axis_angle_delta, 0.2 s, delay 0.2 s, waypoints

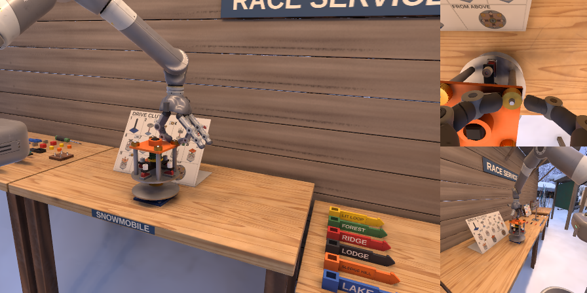R 624 -195 215, 0 0 -100, -5 -100 0, 27, tips 0 -27 158, 30 125 157, 0 24 160, -30 125 157. Base. Camera -290 -714 496, 90 34 -27, 36 -93 5

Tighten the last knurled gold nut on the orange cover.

position: 0.0 0.0 0.0; gripper: 2.1; thumb: 0.0 -0.1 0.0; index: 0.0 0.0 0.0; middle: 0.0 -0.7 0.0; ring: 0.0 0.1 0.0
base: -0.1 0.0 0.0
